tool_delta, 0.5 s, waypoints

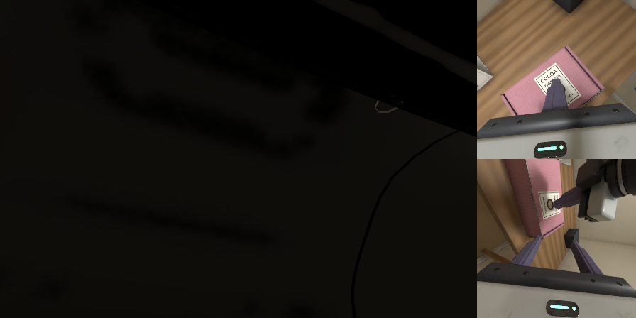R 16 158 403, 48 51 71, 44 -84 31, 80. L -10 205 537, 37 89 25, 56 0 -83, 0. Base. Camera 301, 1 24 97, 100 -4 0

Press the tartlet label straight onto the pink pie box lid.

R446558499535495519548 L495504495500499500501 B500500500
